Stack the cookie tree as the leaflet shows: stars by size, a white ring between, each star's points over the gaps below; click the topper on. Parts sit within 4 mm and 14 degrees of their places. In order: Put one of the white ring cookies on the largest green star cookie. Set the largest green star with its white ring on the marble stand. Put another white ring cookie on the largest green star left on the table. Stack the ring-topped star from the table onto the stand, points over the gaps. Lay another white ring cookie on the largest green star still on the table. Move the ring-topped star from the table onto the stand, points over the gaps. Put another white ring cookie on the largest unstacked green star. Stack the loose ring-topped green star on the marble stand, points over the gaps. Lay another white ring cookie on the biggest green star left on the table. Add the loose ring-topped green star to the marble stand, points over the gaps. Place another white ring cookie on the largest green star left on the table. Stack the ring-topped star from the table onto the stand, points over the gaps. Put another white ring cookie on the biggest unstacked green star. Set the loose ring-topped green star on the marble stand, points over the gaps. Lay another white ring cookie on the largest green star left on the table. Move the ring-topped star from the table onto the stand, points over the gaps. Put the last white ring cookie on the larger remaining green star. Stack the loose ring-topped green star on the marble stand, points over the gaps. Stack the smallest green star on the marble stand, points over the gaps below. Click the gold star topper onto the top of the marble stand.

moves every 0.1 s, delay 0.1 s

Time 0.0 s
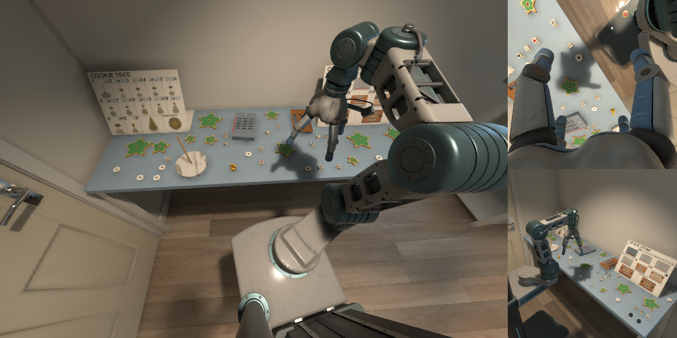C556 R553601355500600500403500474160t500407658i593500658m500593658r407500658e567545288 E486556

hold
R500497500e500497500
R500492500e500492500
R500487500e500487500
R500488500e500488500
R500493500e500493500
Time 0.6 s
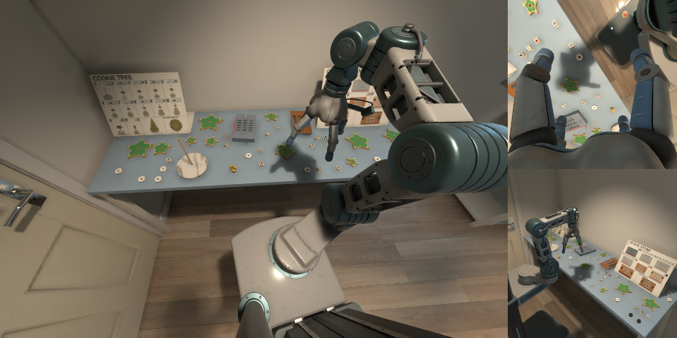C556 R553601355500600500403500474160t500407658i593500658m500593658r407500658e567545288 E486556

hold
hold
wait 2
R502500502500502500500
R507499506500505500500
R511497511500509499500
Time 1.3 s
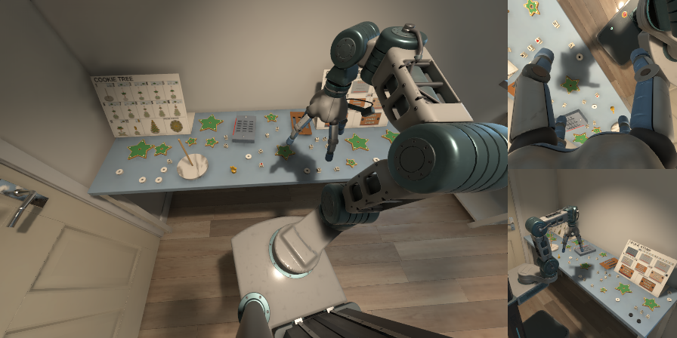C556 R554601356500600500403500476160t500407658i593500658m500593658r407500658e567545289 E486556

R516496514500513499500e492500509
R521495517501516499500e490500511
R525493518501519499500e491500513
R530491518500522499500e491499516
R533490516500524498500e490499518
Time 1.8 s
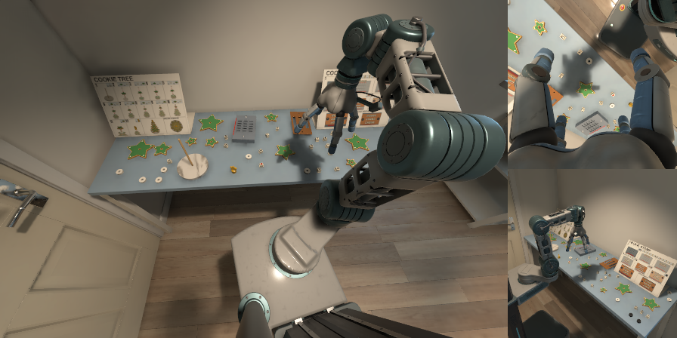C556 R565599364501600500400501505160t500407658i593500658m500593658r407500658e563544296 E486556

R535489513500525498500e489500519
R538489510501527499500e490500519
R538488506501528499500e491499519
R537488502500528499500e493499519
R536489498500527499500e494500518
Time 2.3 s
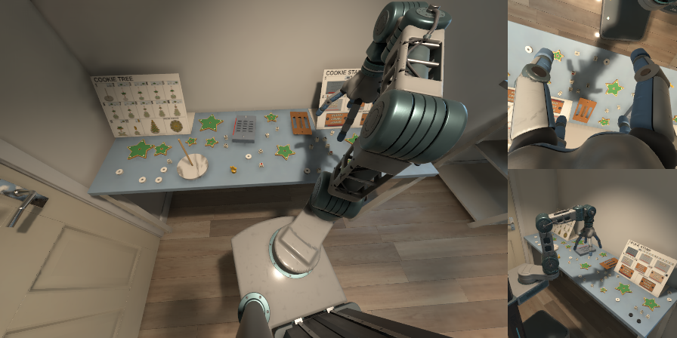C556 R585595370502600499415502552160t500407658i593500658m500593658r407500658e559544306 E486556

R534491494500526500500e495500516
R531492491501525500500e495501514
R527493490501523500500e496501512
R522494489500520500500e497500510
R518495489500517500500e498500508
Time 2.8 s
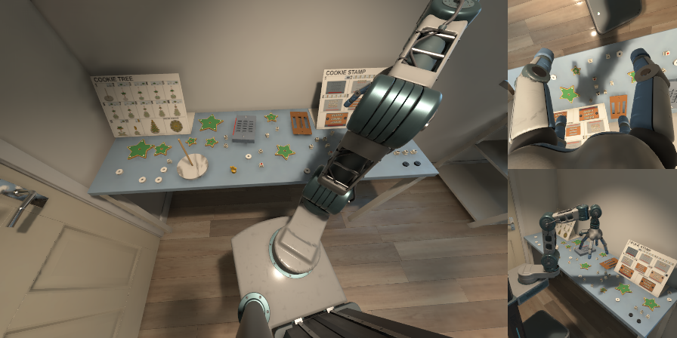C556 R602591366500600500447500585160t500407658i593500658m500593658r407500658e557544313 E486556

R515496490500514499500e498501506
R511497492500510499500e498501504
R506499494500507500500e499500502
Re499500501
hold
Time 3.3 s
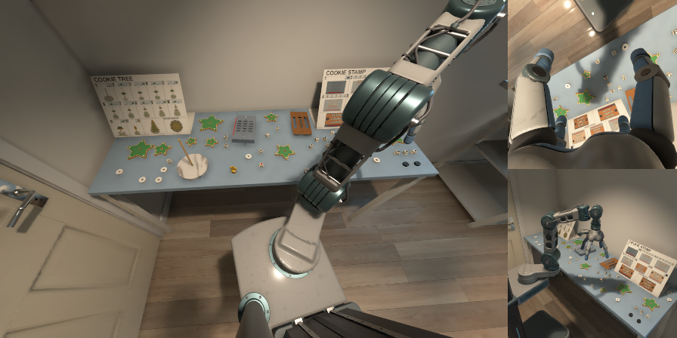C556 R608589362500600500466500594160t500407658i593500658m500593658r407500658e556544315 E486556

R500499500
hold
hold
B504500503
B516500513
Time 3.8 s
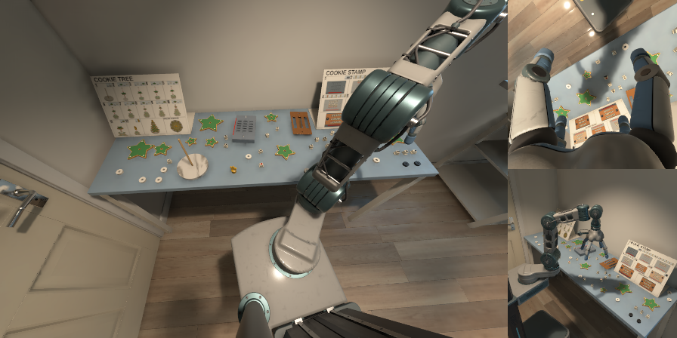C556 R608589362500600500466500594160t500407658i593500658m500593658r407500658e556544316 E486556

B532501526
B544502537
R498501504 B549502540
R499500500 B546502536
B538501529
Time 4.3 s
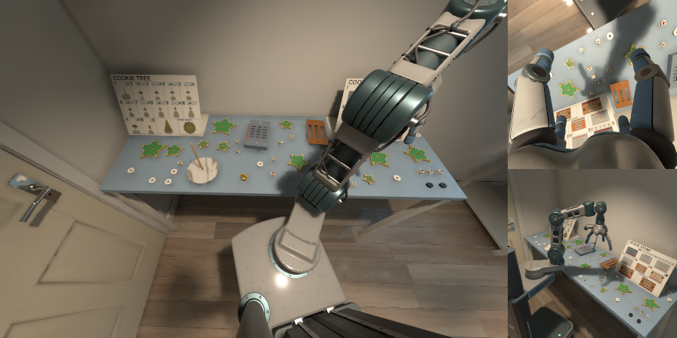C556 R608589362500600500466500594160t500407658i593500658m500593658r407500658e555544318 E486556

B524501518
B509500507
R502499497 B502500505
B502500512
B504500522
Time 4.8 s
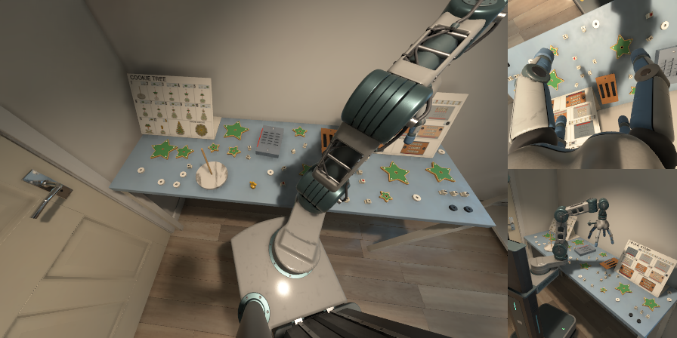C556 R608589362500600500466500594160t500407658i593500658m500593658r407500658e556544316 E486556

B506500532
B509500539
R499500500 B510501545
B511501551
B513501557
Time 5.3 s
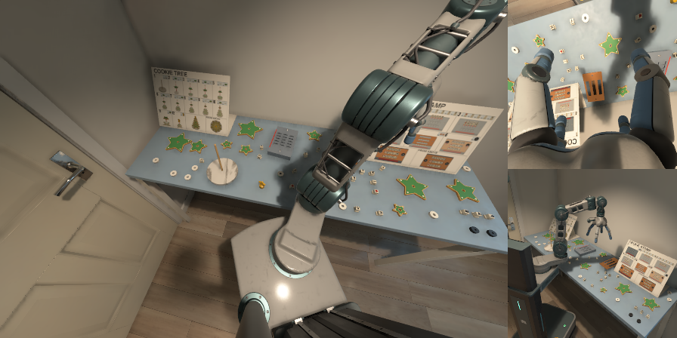C556 R607589362500600500466500594160t500407658i593500658m500593658r407500658e555544316 E486556

B514501562
B515501566
B516501570
B517501574
R499500501 B517501577
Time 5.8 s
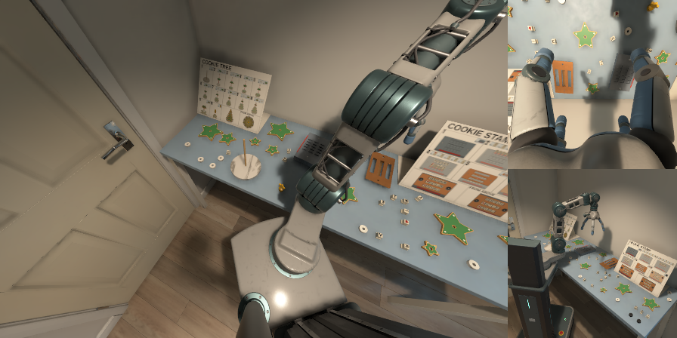C556 R607589362500600500466500594160t500407658i593500658m500593658r407500658e556544316 E486556

B518502579
B518502580
B518502579
B517502577
B517502575
